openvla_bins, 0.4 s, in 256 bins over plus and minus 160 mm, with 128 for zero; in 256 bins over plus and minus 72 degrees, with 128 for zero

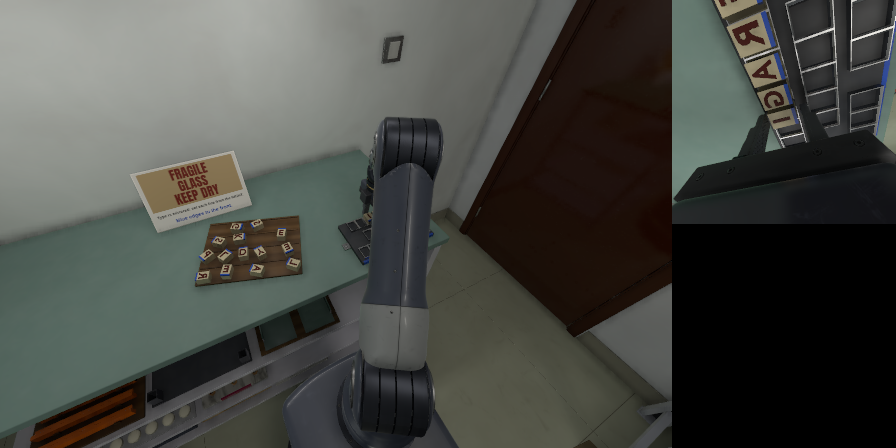R 114 -26 891, -8 70 71, 43 66 -61, 46. Base. Head -26 47. Camera 1522, 0 -68 -73

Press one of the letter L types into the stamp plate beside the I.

118 116 110 128 130 130 107 128 128 128 128 128
